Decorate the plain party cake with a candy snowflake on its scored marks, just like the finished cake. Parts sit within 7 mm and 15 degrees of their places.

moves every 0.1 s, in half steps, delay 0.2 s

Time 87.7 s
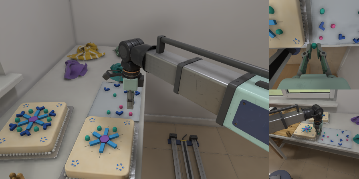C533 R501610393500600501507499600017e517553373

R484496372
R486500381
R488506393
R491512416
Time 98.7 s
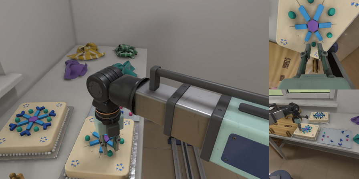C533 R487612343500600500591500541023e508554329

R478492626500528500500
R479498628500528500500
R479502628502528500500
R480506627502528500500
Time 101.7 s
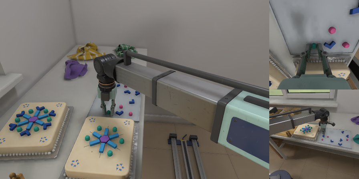C533 R477629404500600500600500493021e494569385

R500488500
R500476500
R499458496500504500500
R499444487500508500500
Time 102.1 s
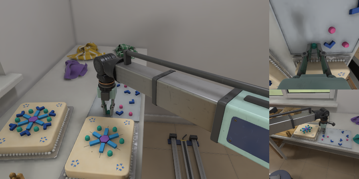C533 R477628404500600500600500493017e494569385

R497432465498516498500
R496430440498520498500
R492436412500526500500
R490450392500528500500
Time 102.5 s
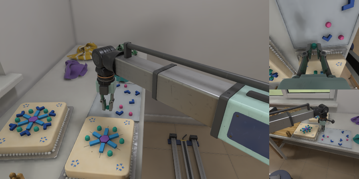C533 R477619401500600500599500487017e494562383

R488462379500530500500
R488474373500528500500
R488482371500528500500
R488488371500530500500
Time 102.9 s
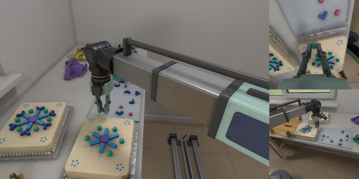C533 R475611384500600500596500472017e494554369

R489492369500530500500
R488496371498530500500
R489500377498528500500
R490504392498524502500
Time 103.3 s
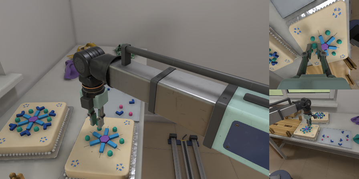C533 R473609363500600501590500457017e493552349

R491512414500518502500
R494518440500512500500
R495518464
R497514483
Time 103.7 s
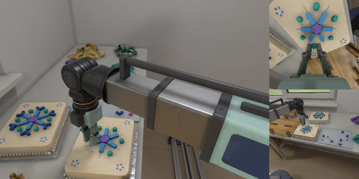C533 R472610346500600500584500445017e493552334

R499510494
hold
R500502500
hold
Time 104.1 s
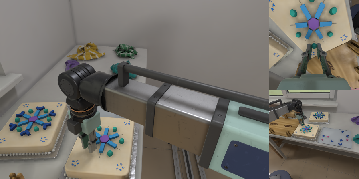C533 R471612342501600500583500444017e492554330

hold
R500510500
R500522500
R500530500500500502500
R500530500
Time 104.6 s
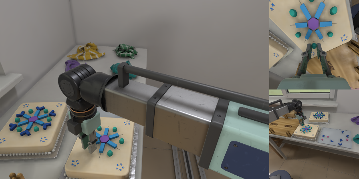C533 R471613342500600500583500444017e492554330

R500522500
R500516500500500500506
hold
hold
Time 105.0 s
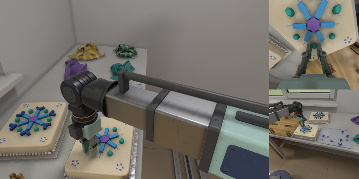C533 R471617343500600500583500444017e493558330

hold
hold
R500496500
R500490500
R500480500
